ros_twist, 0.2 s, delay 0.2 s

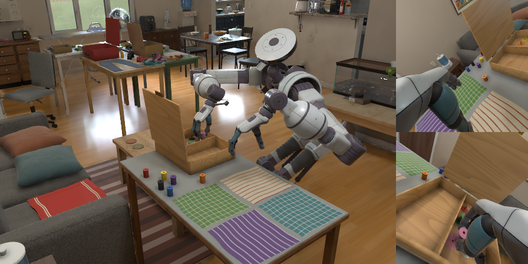R 657 108 91, 0 0 -100, 93 36 -1, 21, tips 21 36 153, 30 78 154, 6 77 154. L 583 594 219, 0 0 -100, -100 0 0, 119, tips 21 13 152, 30 -130 154, 6 -130 154. Base. Camera 1130 1917 915, -22 -89 -40, -97 25 -3

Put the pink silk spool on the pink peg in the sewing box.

right_twist: {linear: {x: 0.003, y: 0.000, z: -0.024}, angular: {x: 0.00, y: 0.00, z: 0.00}}
right_gripper: {position: 0.018}
right_thumb: {thumb_x: 0.000, thumb_y: 0.000, thumb_z: 0.000}
right_index: {index_x: 0.000, index_y: 0.000, index_z: 0.000}
right_middle: {middle_x: 0.000, middle_y: 0.000, middle_z: 0.000}
left_twist: {linear: {x: 0.000, y: 0.000, z: 0.000}, angular: {x: 0.00, y: 0.00, z: 0.00}}
left_gripper: {position: 0.119}
left_thumb: {thumb_x: 0.000, thumb_y: 0.000, thumb_z: 0.000}
left_index: {index_x: 0.000, index_y: 0.000, index_z: 0.000}
left_middle: {middle_x: 0.000, middle_y: 0.000, middle_z: 0.000}
cmd_vel: {linear: {x: 0.000, y: 0.000}, angular: {z: 0.00}}
